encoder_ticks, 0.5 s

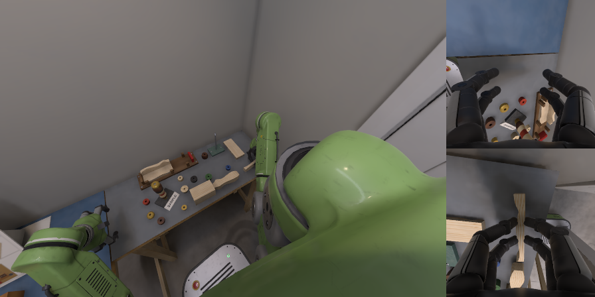R joints 42 -31 85 61 116 153 -110, 352 -443 49, 1 0 -100, -100 -6 -1, 7, tips 19 -11 146, 18 12 146, -18 11 146, -18 -11 146. L joints 3 -20 34 126 123 144 -64, 445 217 96, 49 3 -87, 87 -9 48, 73, tips 18 45 147, 18 -44 147, -18 -44 147, -18 44 147. Torso joints 671. Base. Camera 94 -46 674, 52 -38 -77, -59 -81 0
2530,1699,3017,2737,3367,3791,796,7,19,-11,146,18,12,146,-18,11,146,-18,-11,146,2085,1819,2436,3480,3452,3683,1315,73,18,45,147,18,-44,147,-18,-44,147,-18,44,147,671,0,0,2048

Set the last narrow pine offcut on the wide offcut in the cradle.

2437,1723,2958,2873,3432,3785,935,0,18,5,138,18,-12,133,-18,-14,133,-18,13,133,2085,1817,2444,3478,3446,3690,1309,73,18,44,146,18,-45,147,-18,-45,147,-18,45,147,669,0,0,2048
